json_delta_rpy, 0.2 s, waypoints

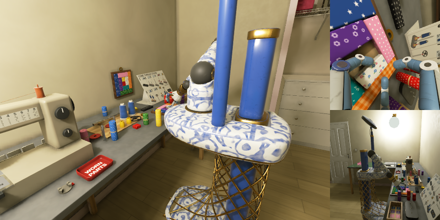R 447 -357 42, 70 -12 -71, 32 -83 46, 48, tips 0 -36 137, 24 14 131, -28 15 133. Base. Camera -179 728 437, 50 -80 -34, -86 -52 -4

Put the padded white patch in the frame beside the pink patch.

{"arm": {"position": {"x": -3.0, "y": 0.7, "z": 10.6}, "grip": 0.38, "index": {"index_x": 4.5, "index_y": 2.5, "index_z": 3.0}, "middle": {"middle_x": -3.5, "middle_y": 2.0, "middle_z": 3.0}}, "base": {"forward": -0.1, "left": 0.0, "turn_left": 0.0}}
